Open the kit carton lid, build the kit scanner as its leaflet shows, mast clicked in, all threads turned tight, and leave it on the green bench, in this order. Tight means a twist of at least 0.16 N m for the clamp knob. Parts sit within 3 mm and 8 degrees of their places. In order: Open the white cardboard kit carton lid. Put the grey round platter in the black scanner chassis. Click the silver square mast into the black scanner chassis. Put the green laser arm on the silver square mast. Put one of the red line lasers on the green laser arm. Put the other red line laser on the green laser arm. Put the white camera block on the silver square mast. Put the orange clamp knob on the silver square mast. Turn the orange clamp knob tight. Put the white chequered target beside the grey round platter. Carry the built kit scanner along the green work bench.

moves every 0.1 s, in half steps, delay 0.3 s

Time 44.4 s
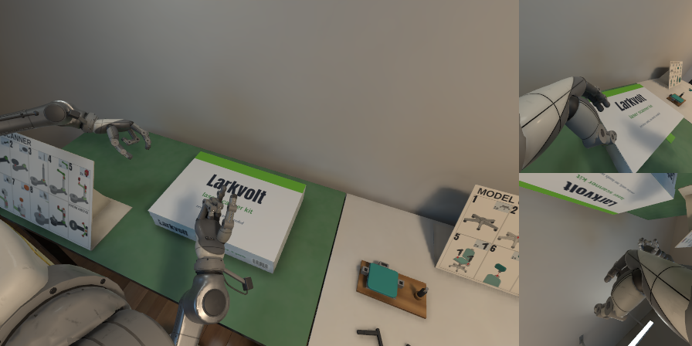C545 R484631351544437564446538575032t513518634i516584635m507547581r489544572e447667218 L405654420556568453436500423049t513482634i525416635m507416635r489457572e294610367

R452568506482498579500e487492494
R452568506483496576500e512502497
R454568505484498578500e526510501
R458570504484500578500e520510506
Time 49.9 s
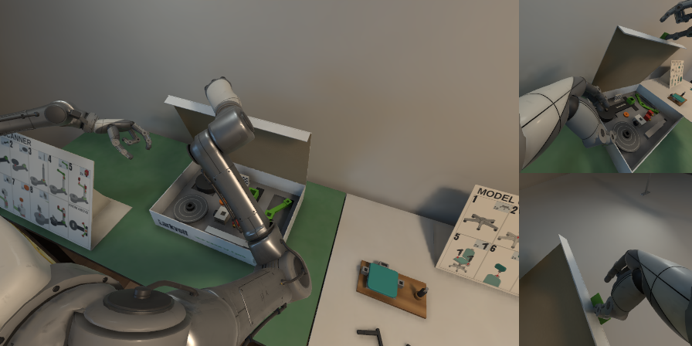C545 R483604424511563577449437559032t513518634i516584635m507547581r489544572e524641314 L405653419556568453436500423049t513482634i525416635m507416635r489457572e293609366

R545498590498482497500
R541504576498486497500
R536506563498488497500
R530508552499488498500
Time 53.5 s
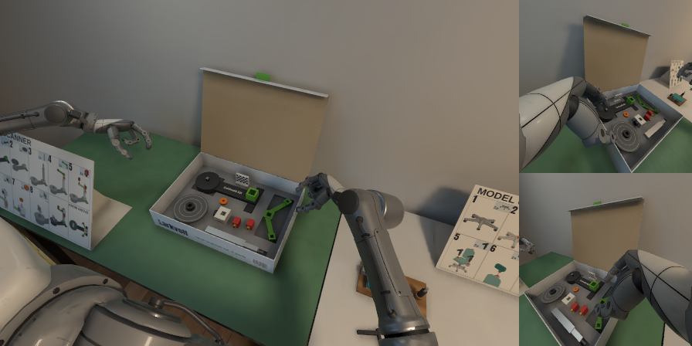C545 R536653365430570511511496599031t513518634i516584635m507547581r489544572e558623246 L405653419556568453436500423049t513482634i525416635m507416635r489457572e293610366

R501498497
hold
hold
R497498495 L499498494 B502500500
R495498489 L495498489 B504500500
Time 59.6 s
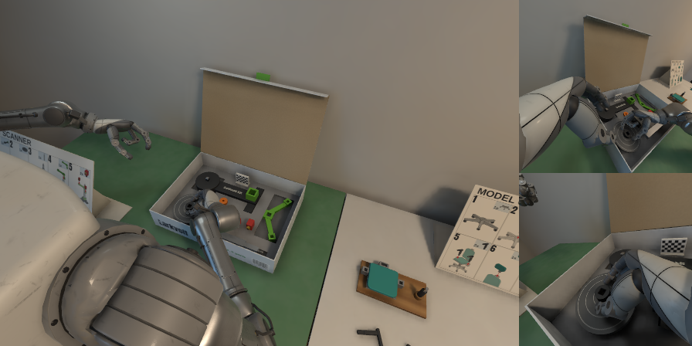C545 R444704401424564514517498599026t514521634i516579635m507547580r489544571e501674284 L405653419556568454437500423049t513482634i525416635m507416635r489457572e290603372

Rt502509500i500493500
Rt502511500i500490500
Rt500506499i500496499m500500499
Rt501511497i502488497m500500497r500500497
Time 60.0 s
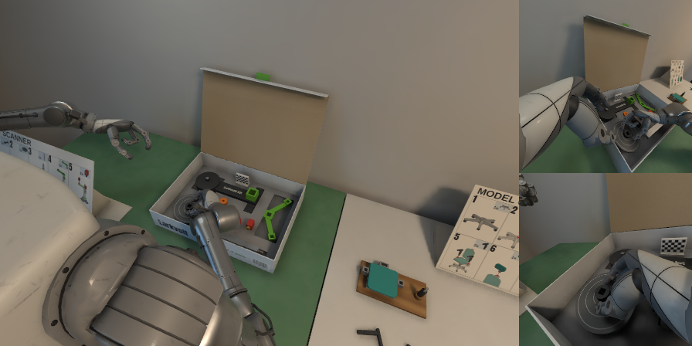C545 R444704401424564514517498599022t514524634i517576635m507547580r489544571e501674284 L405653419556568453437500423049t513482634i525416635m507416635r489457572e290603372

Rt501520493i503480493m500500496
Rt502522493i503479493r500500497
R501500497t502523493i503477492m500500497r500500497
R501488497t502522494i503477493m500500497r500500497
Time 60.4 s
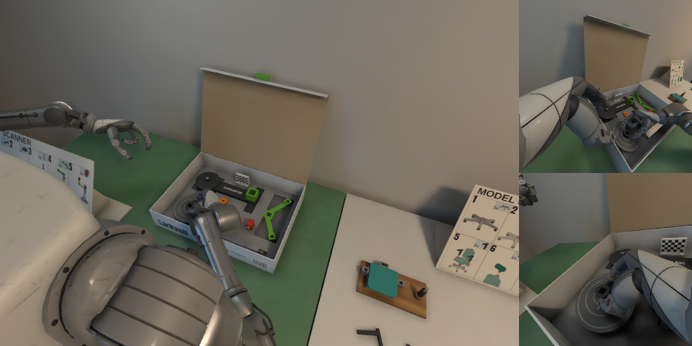C545 R444704401425564514517498599014t515530633i517572635m507547578r489544569e501674284 L405653419556568453437500423049t513482634i525416635m507416635r489457572e290603372

R502474499t502522494m500500497r500500497
R506462510t501519494i502481494m500500497r500501497
R511456526t501512497i501489497m500500497r500501497
R519462556t501514496i502487496m500500497r500501497
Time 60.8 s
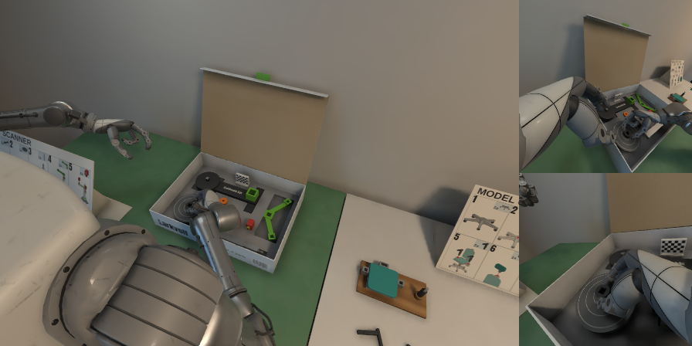C545 R444701402425564514517498599014t515530634i517572635m507547573r489544565e501674284 L405653419556568453437500423049t513482634i525416635m507416635r489457572e290603372

R530470585t501517495i502484495m500500497r500501497
R535476598t502519494i503481494m500501497
R536474600t502522493i503479493r500501499
R533476587t502523493i504478493r500501499
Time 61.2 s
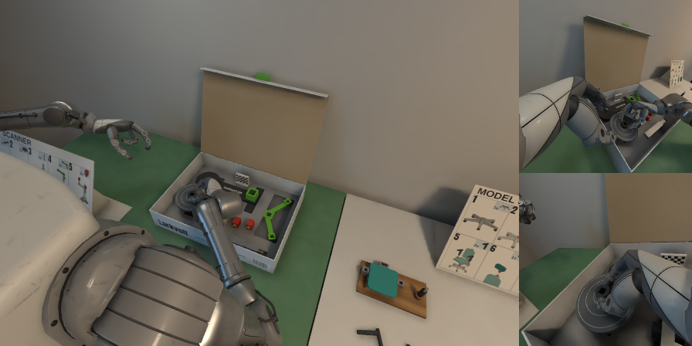C545 R448695413425564514517498599014t515530633i517572635m507547570r489545561e505671296 L405653419556568454437500423049t513482634i525416635m507416635r489457572e290603372

R526480571t502522493
R518494545t502522493
R511506522t502522493
R506508506t502522493
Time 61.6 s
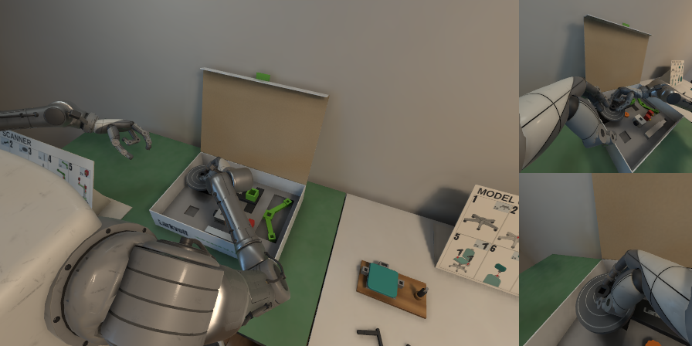C545 R455690434424564514516498599014t515530633i518572635m507548568r489546560e509663314 L405653419556568453437500423049t513482634i525416635m507416635r489457572e290603372

Rt502522493
Rt502522493
R501498497t502522493
Rt502522493
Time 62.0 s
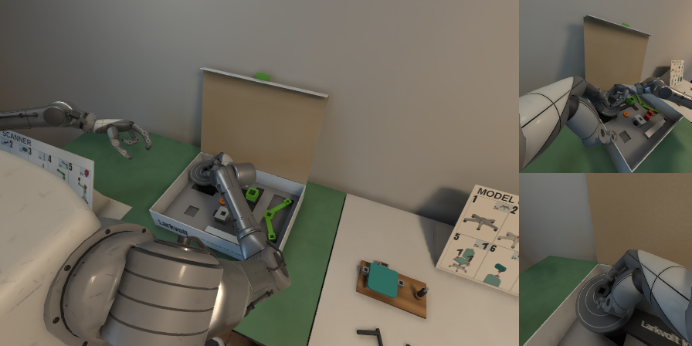C545 R456692436425564514517498599014t515530633i518572635m507548568r489546560e509662317 L405653419556568453437500423049t513482634i525416635m507416635r489457572e290603372

Rt503522493
R502500499496502500500t503522493
R502502499492502502500t503522493
R500504500492500502500t503522493
R502504499t503522493e510490513
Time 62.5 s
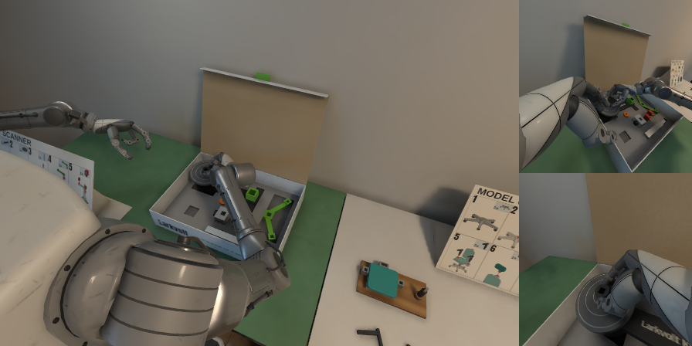C545 R456692436425564514517499598014t515530633i518572635m507548568r489546560e508662317 L405653419556568453437500423049t513482634i525416635m507416635r489457572e290603372

R502506499497500499500t503522493e515490510
R502506496t503522493e514490508
R501506497t503522493e509492507
R501508497e503496505
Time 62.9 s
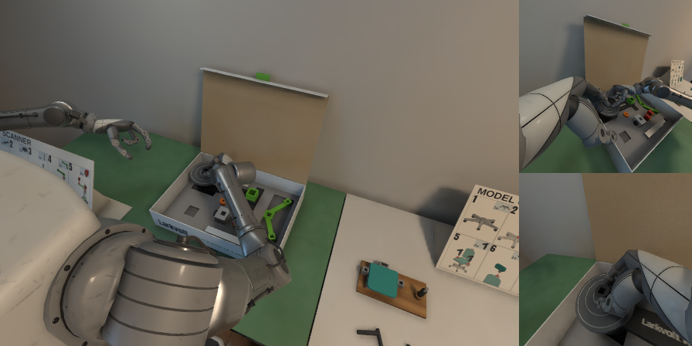C545 R456694437424564511518503598014t515530633i518572635m507548568r489546560e510660319 L405653419556568453437500423049t513482634i525416635m507416635r489457572e290603372

R501508497e499498503
R501506497
R501506497
R502508496
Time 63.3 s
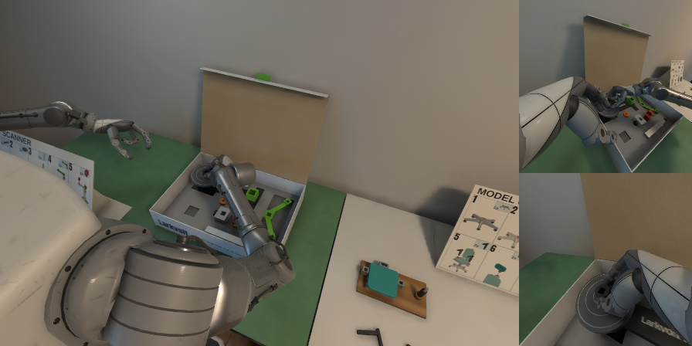C545 R456696437424564511518503598014t515530633i518572635m507548568r489546560e511660319 L405653419556568453437500423049t513482634i525416635m507416635r489457572e290603372

hold
R501504497
R501504497
hold
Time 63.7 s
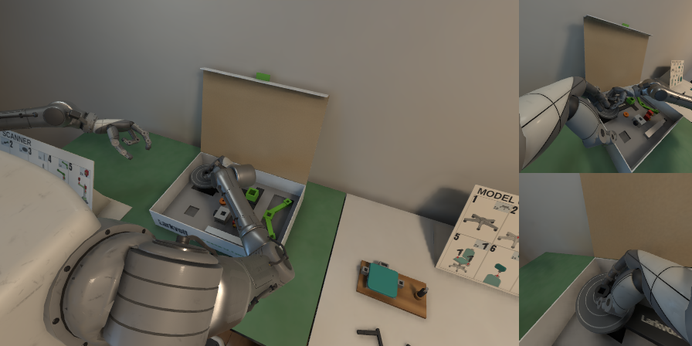C545 R456697436424564511518503598014t515530633i519572635m507548568r489546560e511660319 L405653419556568453437500423049t513482634i525416635m507416635r489457572e290603372

hold
R501498497
hold
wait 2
R501498497
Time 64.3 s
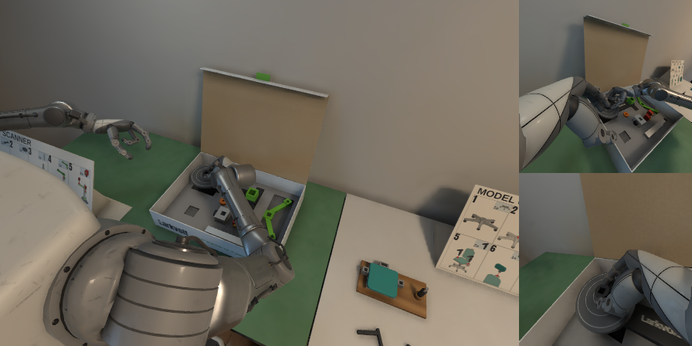C545 R456697437424564511518504598014t515530633i519572635m507548568r489546560e511660319 L405653419556568453437500423049t513482634i525416635m507416635r489457572e290603372

hold
Rt505523493
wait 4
Rt506523493i501478493
Rt505519495i501482495
Rt502507498i501493498
Rt500499500i502500500
Ri501500500
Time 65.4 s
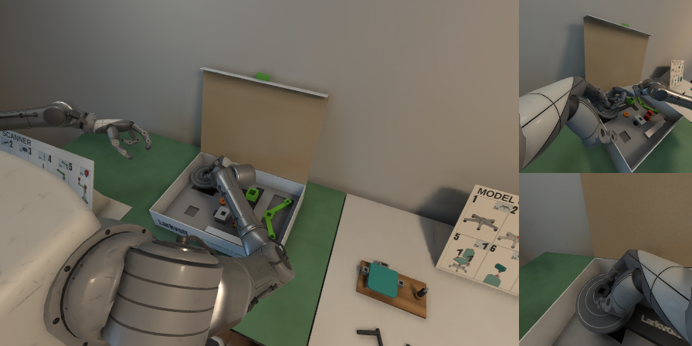C545 R456697437424564511518503598014t515530634i517572635m507548568r489546560e511660319 L405653419556568453437500423049t513482634i525416635m507416635r489457572e290603372

Rt500499500i500501500
hold
Rt500498500i500502500
Rt499494500i500505500m500499503r500499503
Rt499493500i499506500m500499506r500498506
Rt499493500i498504500m500500506r500498508
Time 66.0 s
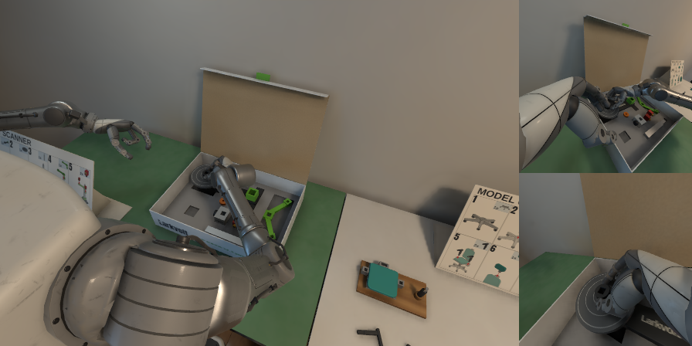C545 R456697437424564511518504598018t515527634i518575635m507548568r489546560e511660319 L405653419556568453437500423049t513482634i525416635m507416635r489457572e290603372

R501496497t499494500i498501500m500500507r500498507
R501488497t499496501m500500506r500499505
R501476495t500499501m500500505r500500503
R509470483t501505500i500496500m500500503r500500502
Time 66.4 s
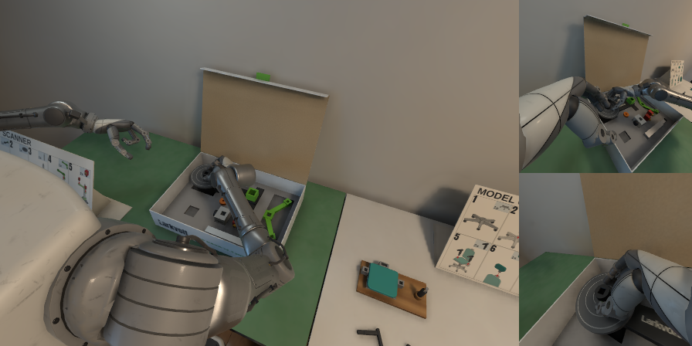C545 R456697437424564511518504598027t514520633i517580635m507548575r489544568e511660319 L405653419556568453437500423049t513482634i525416635m507416635r489457572e290603372

R516470467502498499500t501506500
R527484440502498496500t501506500
R538498415501496495500t500505499i500496499m500500499
R544506402500494493500t500499500i500499500m499500500
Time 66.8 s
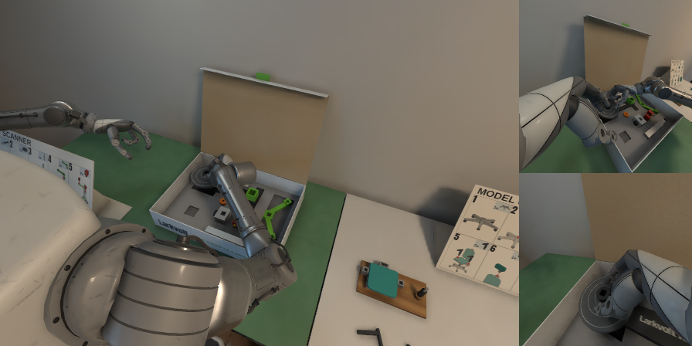C545 R457692433425565511517503598024t514522634i516577635m507547580r489543571e513660316 L405653419556568453436500423049t513482634i525416635m507416635r489457572e290603372

R545508396500494493500t500502500i500498500
R547510395501494495500t501511498i501490498m500500498r500500498
R545510396501494495500t499500500i500501500m501500500r500501500
R547510395500494493500t499497501m500500501r500500501
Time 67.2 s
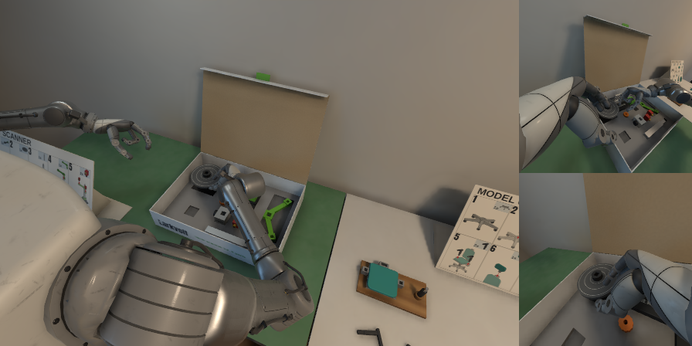C545 R466692414428569510515501599020t514525634i517575635m506547580r489543571e523663298 L405653419556568453437500423049t513482634i525416635m507416635r489457572e290603372

R547512395500494493500t499494501r500500501
R547512395501494495500
R546510398501494495500
R541508408501494495500
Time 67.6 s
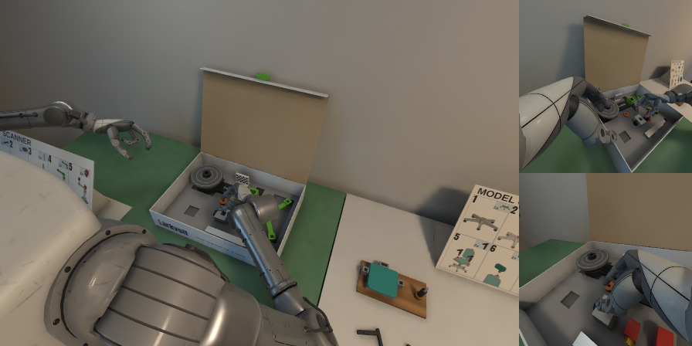C545 R477695392432573509512499599019t515526634i517575635m507547580r489543572e532661277 L405653419556568453437500423049t513482634i525416635m507416635r489457572e290603372

R534508421501496495500
R522514447500498496500
R511520472499498498500
R506516490
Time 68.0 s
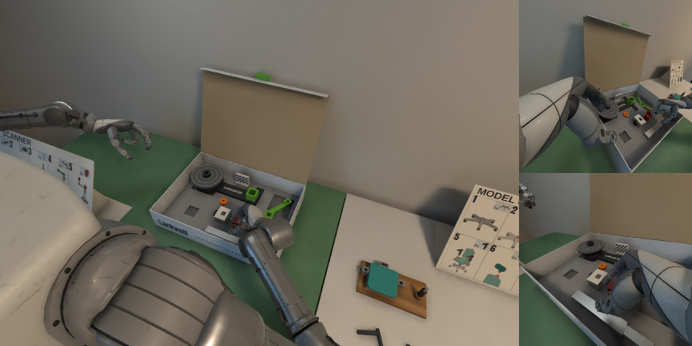C545 R486697372435576508509497600019t514526634i517576635m506547580r489544571e540654258 L405653419556568453437500423049t513482634i525416635m507416635r489457572e290603372

hold
hold
hold
hold
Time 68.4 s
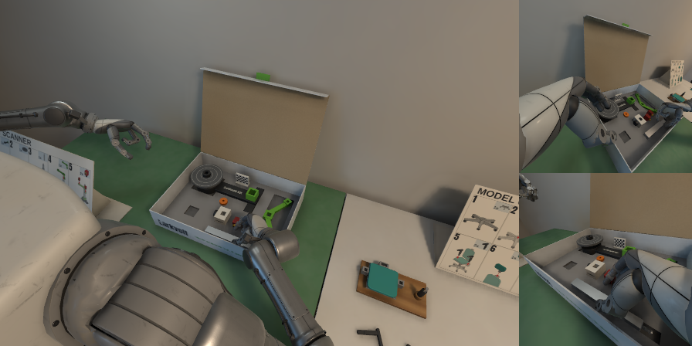C545 R487700369436576507508498600019t514526634i517576635m506547580r489544571e541652255 L405653419556568453437500423049t513482634i525416635m507416635r489457572e290603372

hold
hold
R499498498
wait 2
R501516497
R501530497
